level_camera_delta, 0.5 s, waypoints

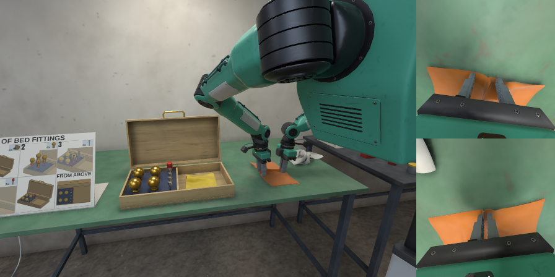R 369 478 960, -10 100 -1, 18 1 -98, 8. L 258 478 942, 10 100 2, -18 -1 98, 45. Base. Camera 494, -1 30 95, 100 2 0

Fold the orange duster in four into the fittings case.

R501503499501500500499 L500494500500500500500 B500500500
